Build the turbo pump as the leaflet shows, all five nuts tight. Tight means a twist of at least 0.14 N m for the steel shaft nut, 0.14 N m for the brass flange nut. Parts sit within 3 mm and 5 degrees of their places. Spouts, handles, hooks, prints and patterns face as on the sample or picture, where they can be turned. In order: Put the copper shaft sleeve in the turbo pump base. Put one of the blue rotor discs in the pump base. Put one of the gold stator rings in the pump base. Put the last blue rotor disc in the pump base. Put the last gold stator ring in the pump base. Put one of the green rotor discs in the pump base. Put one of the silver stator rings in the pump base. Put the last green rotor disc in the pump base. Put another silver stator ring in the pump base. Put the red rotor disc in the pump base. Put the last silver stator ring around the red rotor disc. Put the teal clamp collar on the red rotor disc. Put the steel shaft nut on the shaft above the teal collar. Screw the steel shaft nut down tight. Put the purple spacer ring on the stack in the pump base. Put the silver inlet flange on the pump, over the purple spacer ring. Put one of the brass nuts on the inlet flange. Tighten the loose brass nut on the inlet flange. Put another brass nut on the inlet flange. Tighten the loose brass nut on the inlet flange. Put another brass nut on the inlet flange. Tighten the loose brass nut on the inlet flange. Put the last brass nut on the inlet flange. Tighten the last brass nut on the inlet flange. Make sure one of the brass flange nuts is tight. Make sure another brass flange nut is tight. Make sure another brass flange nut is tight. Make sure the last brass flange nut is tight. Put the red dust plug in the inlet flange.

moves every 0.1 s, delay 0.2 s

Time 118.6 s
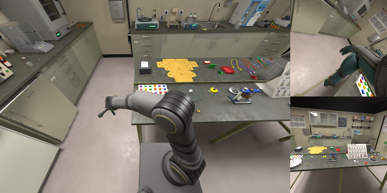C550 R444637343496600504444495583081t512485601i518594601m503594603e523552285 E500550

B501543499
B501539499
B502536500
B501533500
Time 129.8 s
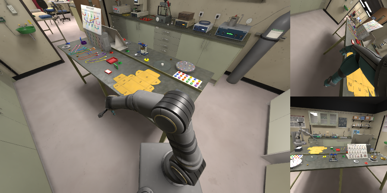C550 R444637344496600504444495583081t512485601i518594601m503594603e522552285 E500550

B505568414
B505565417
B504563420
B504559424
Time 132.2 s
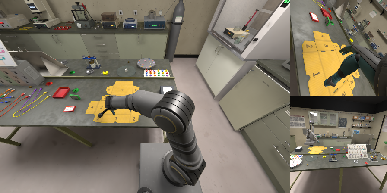C550 R444637343496600504444495583081t512485601i518594601m503594603e520552285 E500550

B501532500
B501538501
B501543501
B501549501
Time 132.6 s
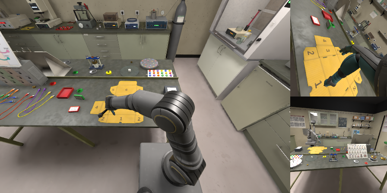C550 R444637343496600504444495583081t512485601i518594601m503594603e521552285 E500550

B501554500
B501559500
B501563501
B501567501
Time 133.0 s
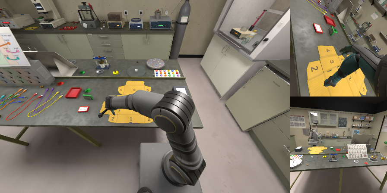C550 R444637343496600504444495583081t512485601i518594601m503594603e523552285 E500550

B502570501
B502573501
B502576501
B501578501
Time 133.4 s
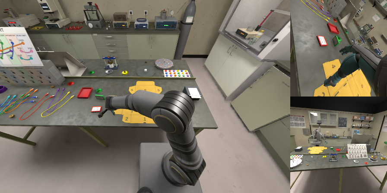C550 R444637343496600504444495583081t512485601i518594601m503594603e523552285 E500550

B501579501
B501579501
B502579500
B502579500
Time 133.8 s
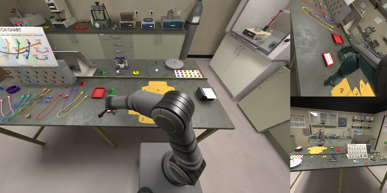C550 R444637343496600504444495583081t512485601i518594601m503594603e524552285 E500550

B502579501
B502577501
B502575501
B501572501
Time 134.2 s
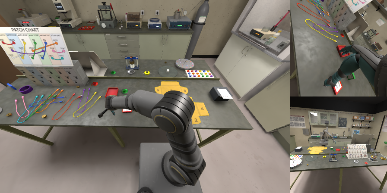C550 R444637343496600504444495583081t512485601i518594601m503594603e524552285 E500550

B501569501
B501565501
B501561500
B501556500
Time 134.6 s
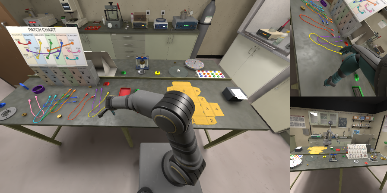C550 R444637343496600504444495583081t512485601i518594601m503594603e524552285 E500550

B501551501
B501546501
B501541501
B501535500
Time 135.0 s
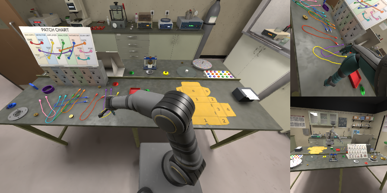C550 R444637343496600504444495583081t512485601i518594601m503594603e523552285 E500550

B501528500
B501521500
B500515500
B500509500
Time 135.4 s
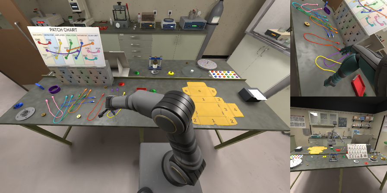C550 R444637343497600504444495583081t512485601i518594601m503594603e522551285 E500550

B500505500
B500505500
B500510500
B500518500
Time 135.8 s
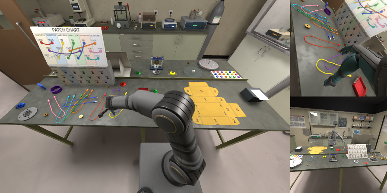C550 R444637343496600504444495583081t512485601i518594601m503594603e520552285 E500550

B501525501
B501532501
B501537500
B501543500
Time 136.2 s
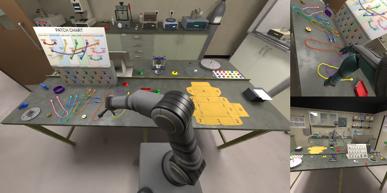C550 R444637343496600504444495583081t512485601i518594601m503594603e521552285 E500550

B501549500
B501554501
B501559500
B501563500
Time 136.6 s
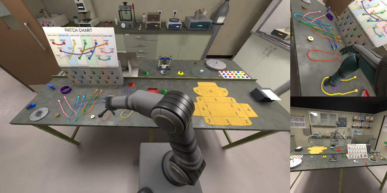C550 R444637343496600504444495583081t512485601i518594601m503594603e522552285 E500550

B501567500
B501571501
B502574501
B502576501
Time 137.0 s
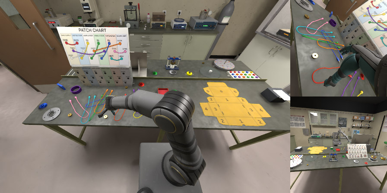C550 R444637343496600504444495583081t512485601i518594601m503594603e523552285 E500550

B502577501
B501579501
B501579500
B502580500
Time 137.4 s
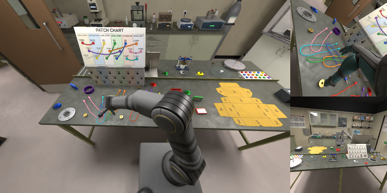C550 R444637343496600504444495583081t512485601i518594601m503594603e524552285 E500550

B502579501
B502578501
B501576501
B502574500
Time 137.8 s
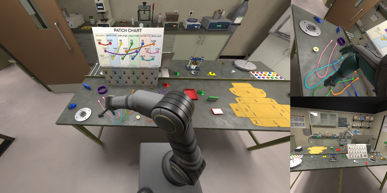C550 R444637343496600504444495583081t512485601i518594601m503594603e524552285 E500550

B501571500
B501568500
B501565501
B502560501
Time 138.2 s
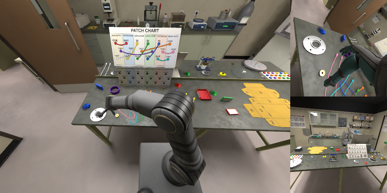C550 R444637343496600504444495583081t512485601i518594601m503594603e524552285 E500550

B501555501
B501550500
B501545500
B501539500
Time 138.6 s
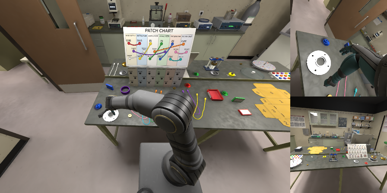C550 R444637343496600504444495583081t512485601i518594601m503594603e523552285 E500550

B501533500
B501527500
B500521500
B500514501
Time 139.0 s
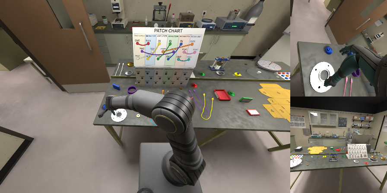C550 R444637343496600504444495583081t512485601i518594601m503594603e522551285 E500550

hold
hold
hold
hold
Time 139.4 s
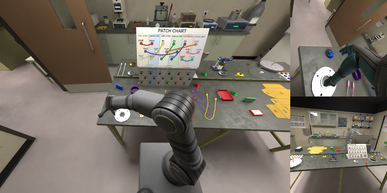C550 R444637343497600504444495583081t512485601i518594601m503594603e521551285 E500550

hold
R494503509500498500500t500503502i500497502m500496502
R488507518500496500500t500508504i500491504m500491502
R478513531500495500500t500511504i500488504m500488502
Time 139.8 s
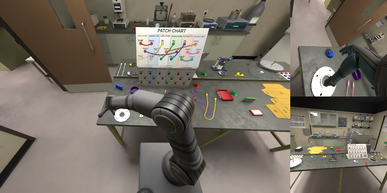C550 R444637343496600504444495583081t512485601i518594601m503594603e520552285 E500550

R471517540500495500500t500512502i500488502m500489501
R466519545500499500500t500509501i500491501m500489501
R465520546500503500500t500504500i500489500m500488500
R469522541501506501500t500507500i500489500m500488500
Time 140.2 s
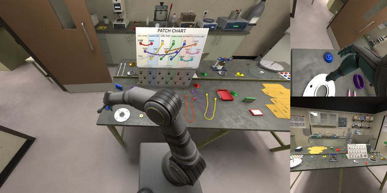C550 R436641353497600504440495580071t512497605i518580606m504581605e515557293 E500550

R475523534501507501500t500511500i500490500m500488500
R484524523501506501500t500511500i500492500m500495500
R491523513t500510500i500496500m500496500
R497517505t500501500m500498500
